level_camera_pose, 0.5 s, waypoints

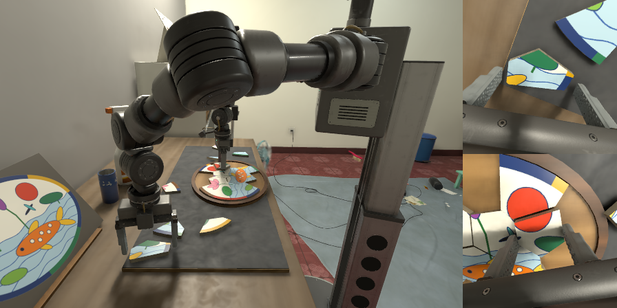R -32 396 970, 0 100 0, -20 0 98, 64. L -186 406 466, 0 100 0, 97 0 24, 103. Camera 449, 1 34 94, 100 -2 0
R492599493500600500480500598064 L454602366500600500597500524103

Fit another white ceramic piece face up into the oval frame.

R492601492500600500480500598079 L453604366500600500597500524086
